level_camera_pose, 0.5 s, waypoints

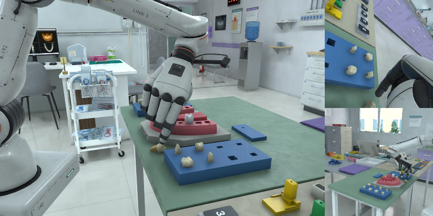R 6 246 595, -25 97 7, -25 1 -97, 17, tips 21 39 176, 22 94 178, 9 62 105, -14 57 93, -30 56 84. Base. Camera 301, -1 28 96, 100 2 0
R502561399475597507475501403017t500500500i500500500m500500500r500500500l500500500 B500500500

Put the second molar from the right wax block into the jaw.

R499562398453587513474500403018
